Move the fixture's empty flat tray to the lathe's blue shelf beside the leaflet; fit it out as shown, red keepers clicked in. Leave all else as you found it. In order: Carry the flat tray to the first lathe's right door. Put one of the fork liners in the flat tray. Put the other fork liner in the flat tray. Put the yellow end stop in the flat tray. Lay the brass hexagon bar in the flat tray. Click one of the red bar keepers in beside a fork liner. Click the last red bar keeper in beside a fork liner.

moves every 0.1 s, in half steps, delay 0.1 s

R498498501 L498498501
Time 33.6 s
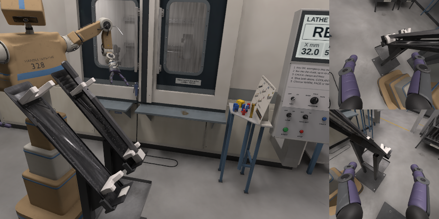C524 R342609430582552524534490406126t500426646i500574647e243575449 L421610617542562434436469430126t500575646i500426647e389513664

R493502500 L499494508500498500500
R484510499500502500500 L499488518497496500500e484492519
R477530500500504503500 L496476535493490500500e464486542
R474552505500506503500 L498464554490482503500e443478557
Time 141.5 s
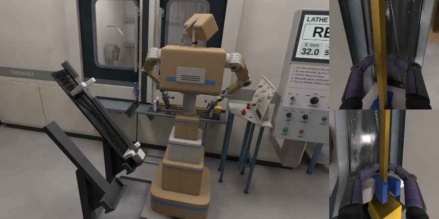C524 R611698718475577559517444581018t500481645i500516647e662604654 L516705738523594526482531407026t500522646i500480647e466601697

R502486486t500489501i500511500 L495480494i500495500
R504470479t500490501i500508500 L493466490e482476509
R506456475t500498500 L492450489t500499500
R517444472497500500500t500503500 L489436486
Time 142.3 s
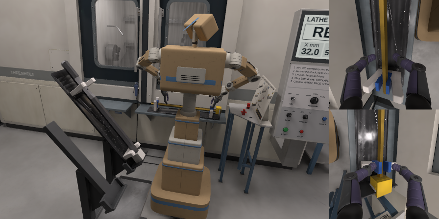C524 R619681710478580555517448583036t500473646i500526646e675593649 L512685734523593527482531407039t500528646i500473647e454589698

R604458475476512491500 L470440473
R612462476472512489500 L466444471
R616464475470512490500 L466444471
R616464475470514490500 L467444472
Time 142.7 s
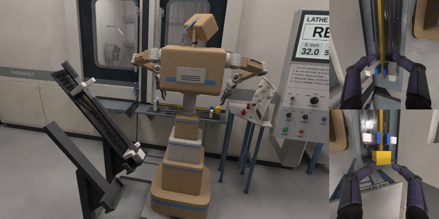C524 R641672705487590542521461590036t500474646i500526646e684579644 L505673728523593527482531407038t500528646i500473647e443581695

R619464476470514490500 L466446471
R618464477470514490500e507456500 L468450471
R619464476469514488500 L471452474
R618464477470514487500 L477462480
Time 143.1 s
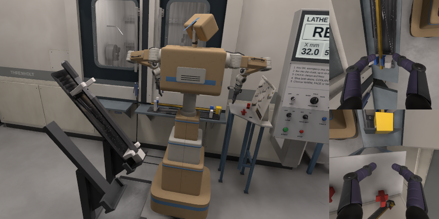C524 R667665699496597524528478593036t500474646i500526646e688570640 L498662722523593527482531407038t500528646i500473647e434575690

R618464477470514487500 L484472485
R608466477473514490500 L490484490
R592470479476512491500
R566476485481508492500 L499496498
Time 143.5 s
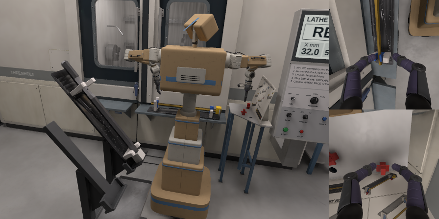C524 R690659694504600505536494593036t500474646i500526646e688565642 L495657720523594527482531407038t500528646i500473647e430571686

R546484491488506494500
R524490492
R508494497498502497500
R500496497
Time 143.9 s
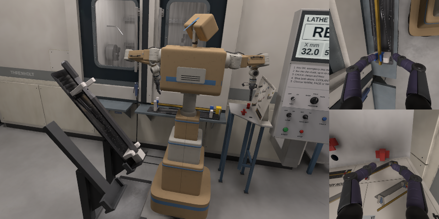C524 R699656692507600497539500592036t500474646i500526646e686564646 L495657720523594526482531407038t500528646i500473647e430571686

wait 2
L499498498
hold
R500498500 L496500498
hold
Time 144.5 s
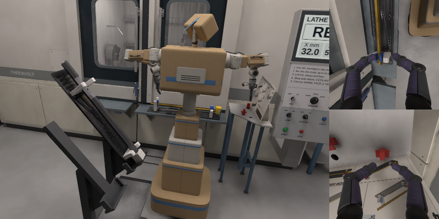C524 R699657692508600497539500592036t500474646i500526646e685564647 L495657720523594526482531407038t500528646i500473647e430571686

hold
hold
R495502496500496500500
R489510496500494500500
R488522494500494500500
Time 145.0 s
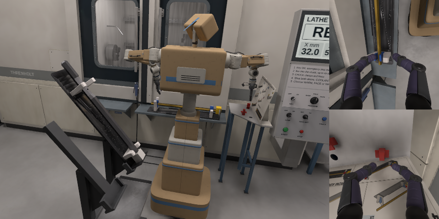C524 R699657693508600497538500592036t500474646i500526646e685564647 L495657720523594526482531407038t500528646i500473647e430571686

R488534494500494500500
R491540494e491516512
R495536496
R499524498
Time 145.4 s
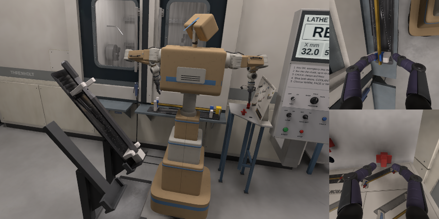C524 R697664692508600496535500594036t500474646i500526646e684567648 L495657720523594526482531407038t500528646i500473647e430571686

R499512498
R499502498 L499498498
R499498498
hold
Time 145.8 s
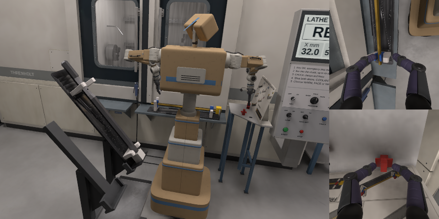C524 R697668692508600497535500594036t500474646i500526646e684569649 L495657720523594526482531407038t500528646i500473647e430571686

hold
R499498498t500505500i500495500
R499500498
R498500497t500505500
R498500497t500505500i500495500
Rt500505500
